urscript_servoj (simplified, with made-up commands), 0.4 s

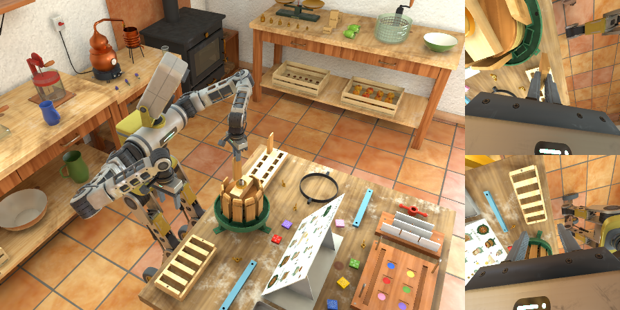R joints 126 66 -93 113 -63 112 141, 341 -292 351, 0 0 -100, -100 0 0, 58. L joints 118 39 -104 114 112 -86 -49, 377 130 249, 0 0 -100, -86 50 0, 10. Torso joints 409. Base. Camera 1005 -924 1358, -39 63 -67, 86 50 -3
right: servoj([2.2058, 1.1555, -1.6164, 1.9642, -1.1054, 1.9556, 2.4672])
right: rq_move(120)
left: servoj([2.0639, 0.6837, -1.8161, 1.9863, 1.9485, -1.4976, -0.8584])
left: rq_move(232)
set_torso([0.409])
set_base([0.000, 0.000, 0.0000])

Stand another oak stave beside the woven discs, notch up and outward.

right: servoj([2.2057, 1.1558, -1.6162, 1.9652, -1.1051, 1.9543, 2.4679])
left: servoj([2.0049, 0.4439, -1.7682, 1.7990, 1.9497, -1.4840, -0.8992])
left: rq_move(255)
set_base([0.000, 0.000, -0.0005])
